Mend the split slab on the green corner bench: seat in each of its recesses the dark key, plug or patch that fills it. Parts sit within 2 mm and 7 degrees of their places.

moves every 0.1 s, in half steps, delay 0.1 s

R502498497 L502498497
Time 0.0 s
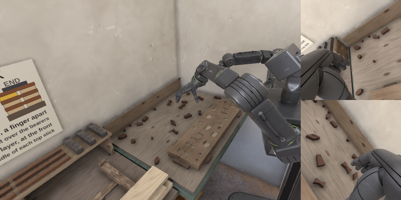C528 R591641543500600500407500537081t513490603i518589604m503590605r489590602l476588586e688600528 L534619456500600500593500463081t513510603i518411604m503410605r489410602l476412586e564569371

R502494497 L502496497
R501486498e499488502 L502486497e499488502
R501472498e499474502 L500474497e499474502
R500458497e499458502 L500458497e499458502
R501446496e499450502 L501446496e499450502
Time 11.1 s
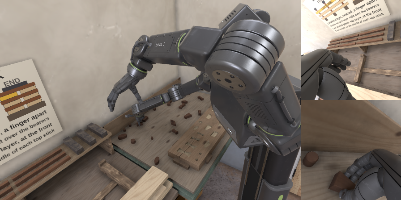C528 R454699530501600500498500600016t512523605i520552606m506552605r492533553l483533548e525627498 L469575384500600500599500510081t513510603i518411604m503410605r489410602l476412586e535525322

Rt503516495r500500498l500500498
hold
Rr500500498l500500498
L504498498
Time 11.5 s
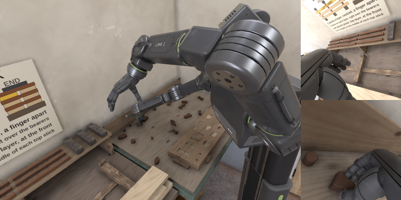C528 R454699530501600500498500600016t512523605i520552606m506552605r492533551l482533546e526627498 L469575384500600500599500510081t513510603i518411604m503410605r489410602l476412586e535525322

R503490500e497490498 L504490498e496492502
R503474500m499494498r500501498l500501498e497476498 L504474498e496478502
R503454500e497458500 L504456498e498460503
R504438498e500448503 L504440498e499452502
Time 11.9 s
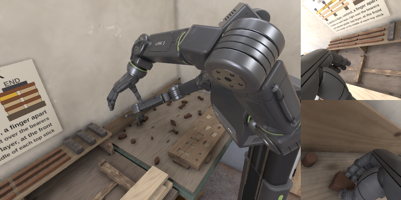C528 R454698530501600500498500600016t513523605i520552606m505552605r492533549l482533545e526626499 L469574384500600500599500510081t513510603i518411604m503410605r489410602l476412586e535524322

R504434498e500444503 L504436498e499448502
R504438498e500446500 L502440497e496448502
R502442497i499489496r500501499l500501500e497446498 L502446497e496448502
R501452498e495450494 L502454497e496448502
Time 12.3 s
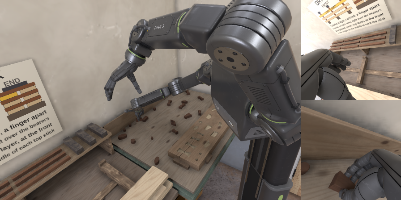C528 R454688530501600500498500600016t513523605i520552606m505552605r492534548l482534543e526617500 L469563384500600500599500510081t513510603i518411604m503410605r489410602l476412586e535515323

R501466498e493462490 L502470497e496458502
Le496476502
Rr499501500 L504496498
hold
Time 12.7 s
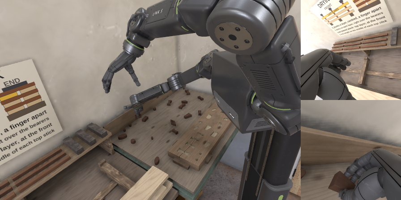C528 R454682530501600500497500600016t513523605i521552606m505551605r492535547l482535543e526609499 L469558384500600500599500510081t513510603i518411604m503410605r489410602l476412586e535508323

hold
B500500498
B499501490
B497502477
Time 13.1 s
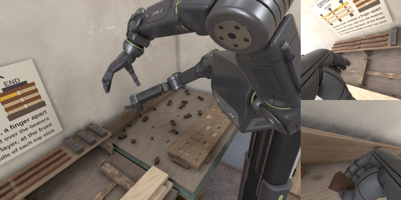C528 R455682531501600500498500600016t513523605i521552606m505551605r491536547l482535543e526609499 L469558385500600500600500510081t513510603i518411604m503410605r489410602l476412586e535508323

R504498498 B495503462
B493504448
B491505437
B490506429
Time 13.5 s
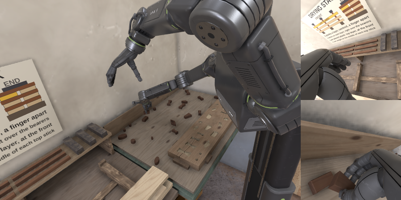C528 R474682545501600500510500600016t513523605i521552606m505551605r491536547l482535543e538609503 L471558398500600500600500498081t513510603i518411604m503410605r489410602l476412586e530507327

B490507424
B490507422
R501496496502500501500 B491507424
B491506430
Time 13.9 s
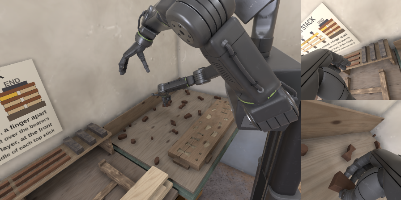C528 R513682564501600500531500595016t513523605i521552606m505551605r491536547l482535543e566609509 L478557421500600500597500476081t513510603i518411604m503410605r489410602l476412586e521507339

B492506438
B493504449
B495503461
B497502476
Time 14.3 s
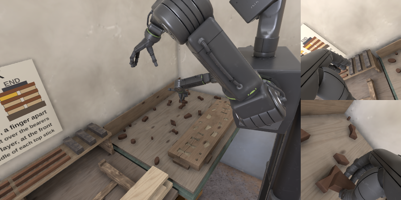C528 R545682572500600500547500589016t513523605i521552606m505551605r491536547l482535543e590610510 L487557438500600500592500460081t513510603i518411604m503410605r489410602l476412586e515508351

hold
hold
hold
hold
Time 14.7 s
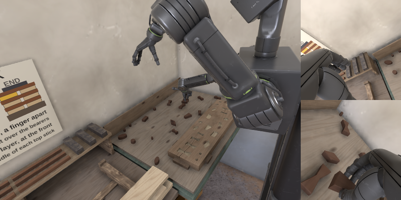C528 R550682573500600500549500587016t513523605i521552606m505551605r491536547l482535543e596610509 L488558440500600500591500458081t513510603i518411604m503410605r489410602l476412586e513508353

hold
R514498480502488501500
R523498460502476501500
R536500440502464501500
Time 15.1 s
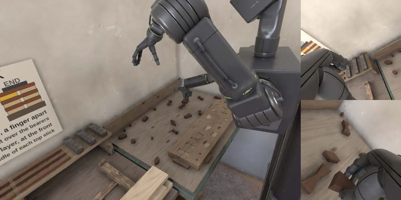C528 R550682573500600500548499588016t513523605i521552606m505551605r491536547l482535543e597610510 L488557440500600500591500458081t513510603i518411604m503410605r489410602l476412586e514507353

R543500430502458501500
R546502425500454500500
R546502425500452500500t503517495i497488496m500495498l500500499
R545502424500452500500
